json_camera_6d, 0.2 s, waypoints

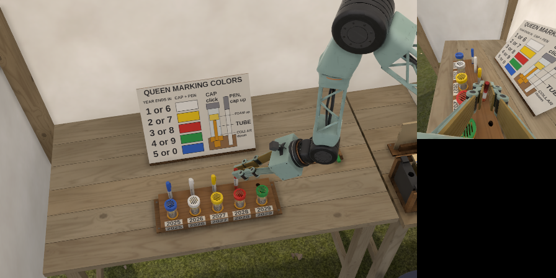R 111 111 1708, -71 27 65, 27 -75 60, 13. Base. Camera 1540, -6 -63 -77
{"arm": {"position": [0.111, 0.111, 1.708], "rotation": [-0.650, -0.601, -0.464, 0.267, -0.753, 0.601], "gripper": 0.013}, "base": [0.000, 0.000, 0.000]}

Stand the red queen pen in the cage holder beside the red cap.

{"arm": {"position": [0.111, 0.115, 1.712], "rotation": [-0.650, -0.601, -0.464, 0.268, -0.753, 0.601], "gripper": 0.008}, "base": [0.000, 0.000, 0.000]}
